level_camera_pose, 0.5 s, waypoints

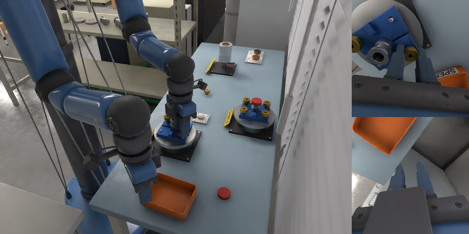R -94 510 368, 0 100 0, 44 0 -90, 24. L -1 555 628, 0 100 -1, 51 0 -86, 23. Base. Camera 643, -2 62 78, 100 4 0
R477628342500600500544500410024 L500639407500600499551500414023 B500500500

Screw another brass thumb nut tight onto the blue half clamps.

L500639407500600500444500417000
